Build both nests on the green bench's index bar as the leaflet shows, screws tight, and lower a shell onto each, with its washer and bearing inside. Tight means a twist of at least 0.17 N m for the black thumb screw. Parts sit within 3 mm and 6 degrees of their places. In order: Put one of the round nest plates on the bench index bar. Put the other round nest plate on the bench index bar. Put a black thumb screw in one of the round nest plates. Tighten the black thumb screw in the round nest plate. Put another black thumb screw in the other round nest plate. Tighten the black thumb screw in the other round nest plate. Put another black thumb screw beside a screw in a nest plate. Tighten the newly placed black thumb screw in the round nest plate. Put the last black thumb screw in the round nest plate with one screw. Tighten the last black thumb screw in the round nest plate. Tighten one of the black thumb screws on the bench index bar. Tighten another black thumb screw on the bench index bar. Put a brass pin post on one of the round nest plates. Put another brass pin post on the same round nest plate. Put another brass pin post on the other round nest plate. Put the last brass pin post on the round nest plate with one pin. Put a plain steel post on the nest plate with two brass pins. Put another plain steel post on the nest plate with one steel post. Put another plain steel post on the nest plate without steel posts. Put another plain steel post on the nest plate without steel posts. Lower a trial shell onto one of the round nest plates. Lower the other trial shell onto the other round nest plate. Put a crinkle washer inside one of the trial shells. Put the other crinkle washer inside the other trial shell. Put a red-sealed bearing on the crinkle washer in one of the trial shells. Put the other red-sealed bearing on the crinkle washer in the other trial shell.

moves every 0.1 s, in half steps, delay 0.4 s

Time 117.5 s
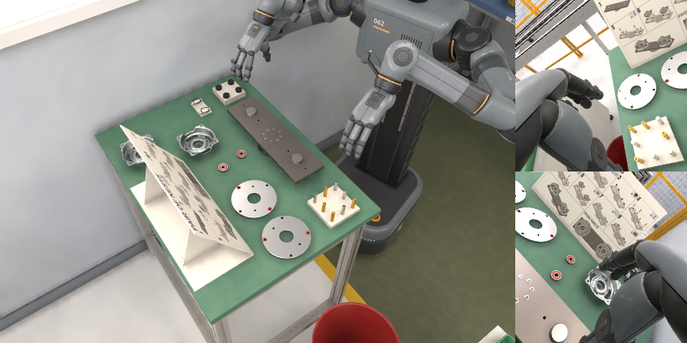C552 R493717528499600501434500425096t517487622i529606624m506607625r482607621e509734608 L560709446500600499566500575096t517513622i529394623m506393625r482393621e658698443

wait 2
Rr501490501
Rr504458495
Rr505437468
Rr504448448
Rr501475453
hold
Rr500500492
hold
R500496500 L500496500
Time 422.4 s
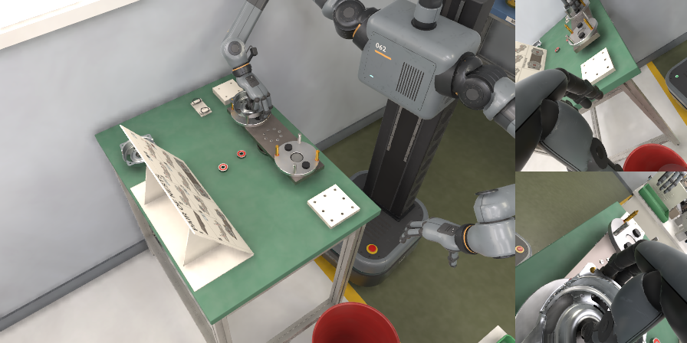C552 R494759523495599491568497427048t515514624i526578625m506578625r487542558e522672606 L600743381500600499566499425096t517513622i529394623m506393625r482393621e683709413

hold
R500474500
R500444500
R500418500505500497500
R500408498511500495500
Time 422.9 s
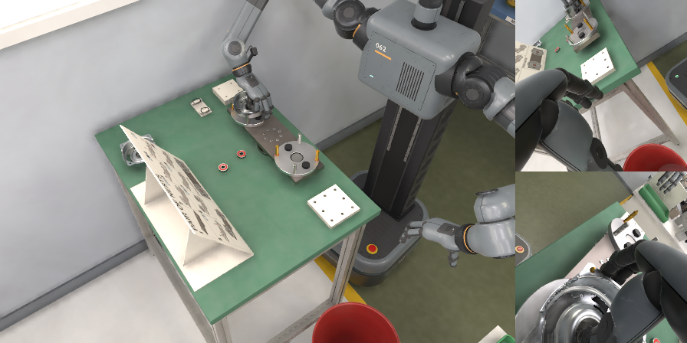C552 R494759523495599491568497427058t516509624i527584625m506584625r487541566e522672606 L600743381500600499566499425096t517513622i529394623m506393625r482393621e683709413

R500418498513500496500
R498438498511500493500
R498468500507500495500
hold
hold
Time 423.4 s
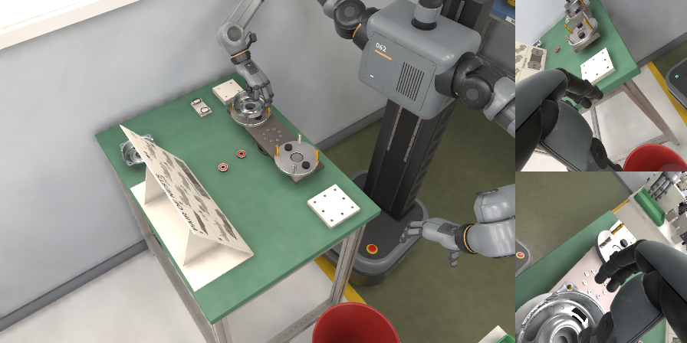C552 R494743523496600494568498426058t516509624i527584625m506584625r487541566e525669607 L600743382500600499566499425096t517513622i529394623m506393625r482393621e683709413

hold
hold
B501500499
B509500489
B522499471
R494502499 L492502497 B535499456
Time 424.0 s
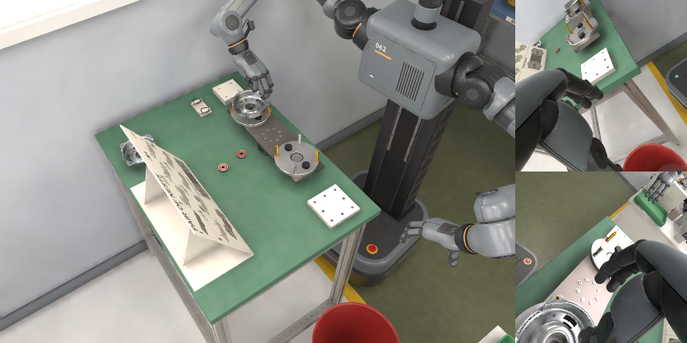C552 R494735523499600500568501426058t516509624i527584625m506584625r487541566e525669607 L600743382500600499566499425096t517513622i529394623m506393625r482393621e683709413

L486504496 B541498453
B537499458
B526499470
L511494506 B511500491
R514494504 L516494504 B503500510
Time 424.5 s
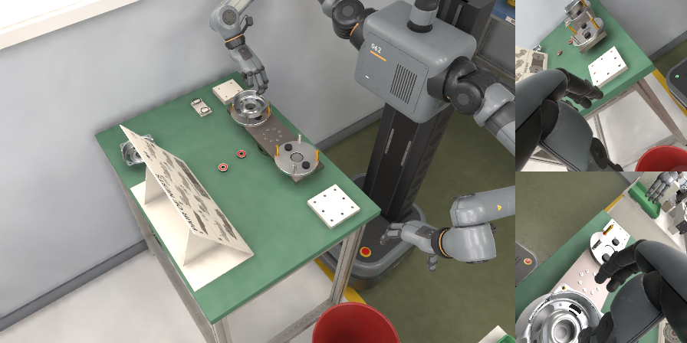C552 R489734529498600500561501421058t516509624i527584625m506584625r487541566e526669609 L582743379499600499560500420096t517513622i529394623m506393625r482393621e666709403

B503500524
R501498496 B507500536
R491504493 L495504495 B511501549
B514501561
R501500496 L502500498 B515501570
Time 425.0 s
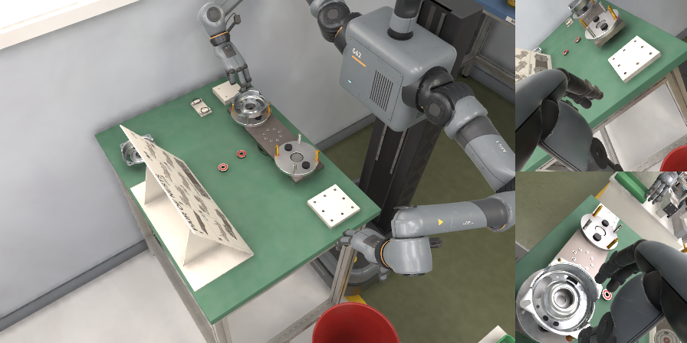C552 R479735532499600500555500416058t516509624i527584625m506584625r487541566e523669609 L560743375500600499553499415096t517513622i529394623m506393625r482393621e647709392

B516501575
L506500501 B516501577
B516501574
B515501568
B513501559
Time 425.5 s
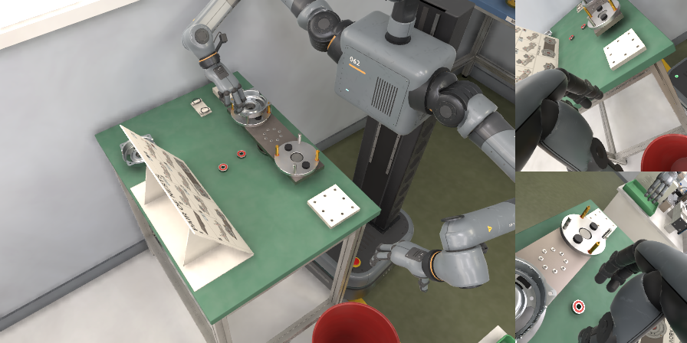C552 R473735504499600500569500428058t516509624i527584625m506584625r487541566e502669589 L582743365500600499568499427096t517513622i529394623m506393625r482393621e664709399

B511501548
R501498504 L500498502 B508501534
B504501518
L496498501
R499500506
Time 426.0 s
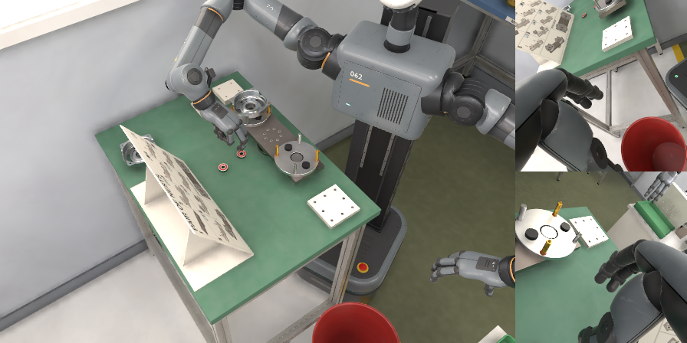C552 R474735466499600499586500448058t516509624i527584625m506584625r487541566e480669555 L616743360500600500584499446096t517513622i529394623m506393625r482393621e686709413

hold
R500500500
L500502498
hold
hold
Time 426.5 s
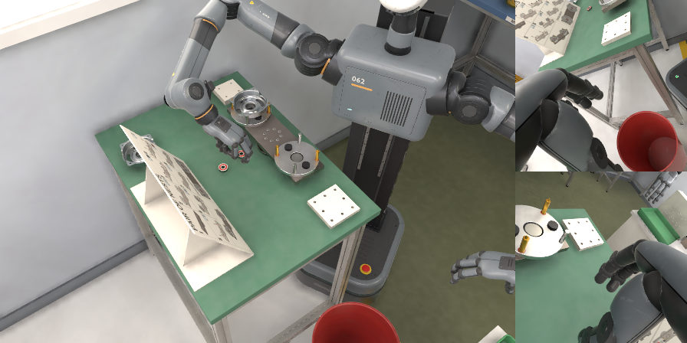C552 R476735456499600499589501454058t516509624i527584625m506584625r487541566e476669545 L624743360500600500588499452096t517513622i529394623m506393625r482393621e691709418

hold
R481484507500502500500t500497500i500503500m500503500 B500500500
R460466515500506500500
R436458526500510500500
R417460533500512500500
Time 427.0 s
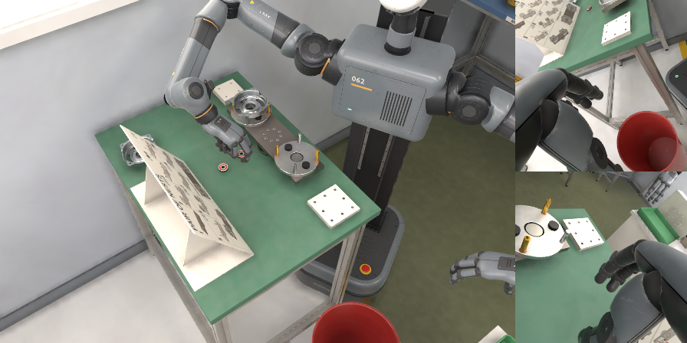C552 R476735457499600499589500454058t516509624i527584625m506584625r487541566e476669546 L624743359500600500588499452096t517513622i529394623m506393625r482393621e691709417

R408462536498514498500
R404464537500516498500
R404464537500518500500
R406464536500520500500
R408464536500520500500
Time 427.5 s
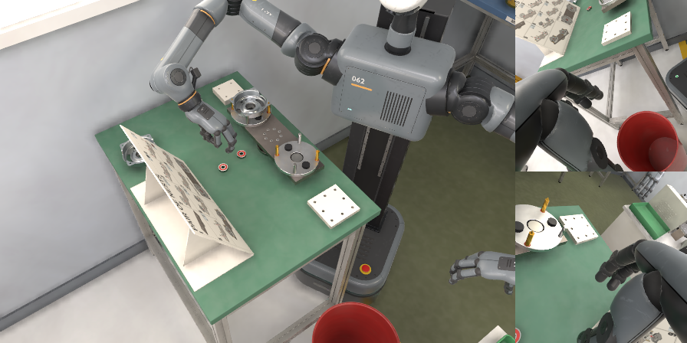C552 R463727462499600499586500448064t516506624i527586625m506587625r487541566e478667548 L624743359500600499588499452096t517513622i529394623m506393625r482393621e691709417

R406466536500520500500
R404466535500520500500
R404466535500518500500
R404466535500518500500
R406472536500516502500
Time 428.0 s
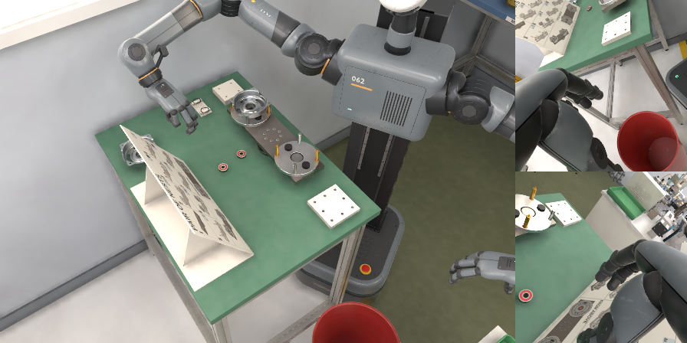C552 R437717472501600498575498434064t516506624i527587625m506587625r487541566e477668546 L624743360500600499588499452096t517513622i529394623m506393625r482393621e691709417

R413498532502514502500
R424526528502512500500e466538421
R451560516502508500500
R479586505
R496606501
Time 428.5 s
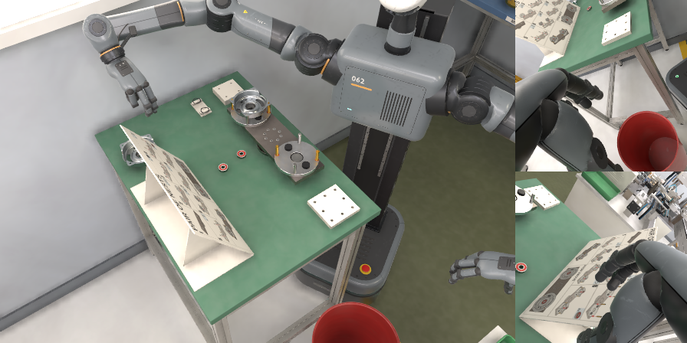C552 R412708482501600496563496422064t516506624i527587625m506587625r487541566e469675535 L624743360500600499588499452096t517513622i529394623m506393625r482393621e691709417

R500608502
R500606500
R500608498
R500608498
R500604500
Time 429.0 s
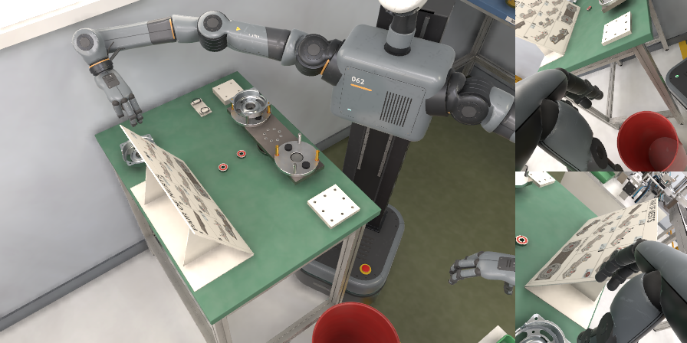C552 R401725486501600497558497419064t516506624i527587625m506587625r487541566e465684527 L624743359500600500588499452096t517513622i529394623m506393625r482393621e691709417

R500586500
R500564500
R500538500
hold
R500500500
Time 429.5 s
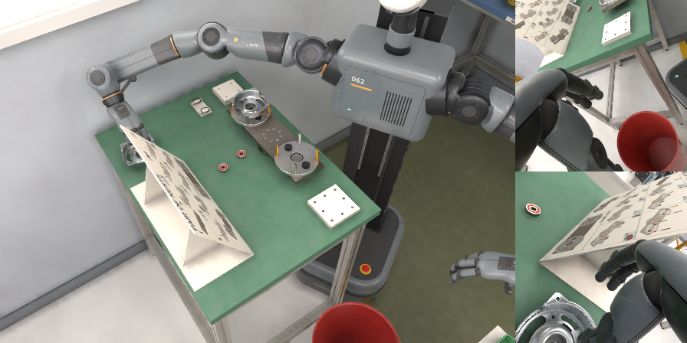C552 R401754486501600497558497419064t516506624i527587625m506587625r487541566e464693528 L624743359500600500588499452096t517513622i529394623m506393625r482393621e691709417

hold
hold
R498514500
R498530500
R500540500
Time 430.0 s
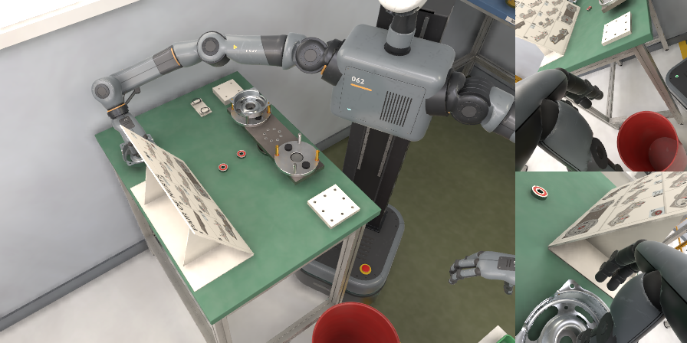C552 R401764486501600497558497419064t516506624i527587625m506587625r487541566e464698526 L624743359500600500588499452096t517513622i529394623m506393625r482393621e691709417

R500540500
R500532500
R500522500
R500512500
hold
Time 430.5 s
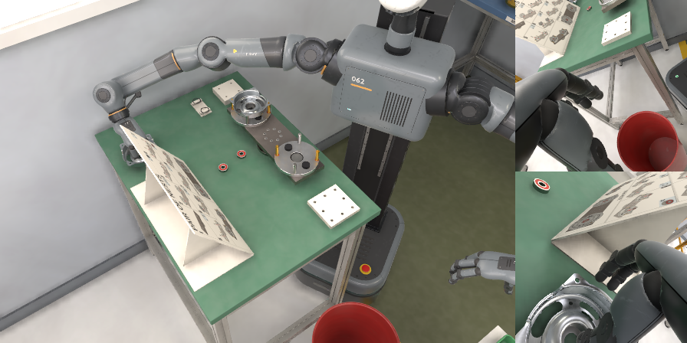C552 R400769486501600497558497419064t516506624i527587625m506587625r487541566e464702524 L624743359500600499588499452096t517513622i529394623m506393625r482393621e691709417

hold
Rt501502500i500499500m500498500
Rt501506500i500495500m500495500
hold
Rt500505500i500495500m500495500
